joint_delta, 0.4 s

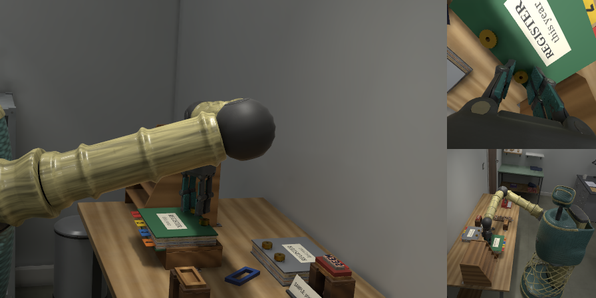R joints 113 32 73 109 107 80 -128, 670 -28 906, 0 0 -100, -35 94 0, 34. Torso joints 492. Base. Camera -251 -1543 1467, 53 81 -22, 84 -53 7

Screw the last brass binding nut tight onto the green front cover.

R499500501500500501482466 B500500500
